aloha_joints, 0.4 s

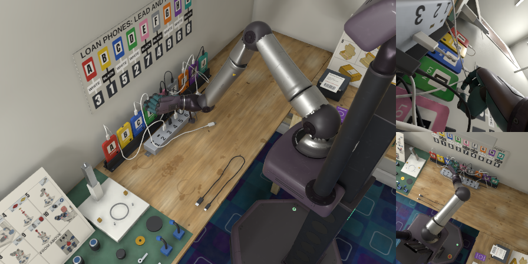R joints 11 68 24 95 127 67 93, 679 208 169, 98 17 5, -18 98 10, 1, tips 14 35 106, 18 57 109, 7 45 63, -10 43 56, -22 42 51. Torso joints 685. Base. Camera -175 811 1168, 45 -47 -76, -72 -69 0
[0.195, 1.192, 0.421, 1.656, 2.224, 1.170, 1.631, 0.01, 0.014, 0.035, 0.106, 0.018, 0.057, 0.109, 0.007, 0.045, 0.063, -0.010, 0.043, 0.056, -0.022, 0.042, 0.051, 0.685, 0.000, 0.000, 0.000]

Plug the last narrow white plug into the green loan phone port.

[0.196, 1.189, 0.405, 1.645, 2.175, 1.156, 1.669, 0.00, 0.020, 0.054, 0.095, 0.022, 0.039, 0.096, 0.007, 0.045, 0.063, -0.010, 0.043, 0.056, -0.022, 0.042, 0.051, 0.684, 0.000, 0.000, 0.000]
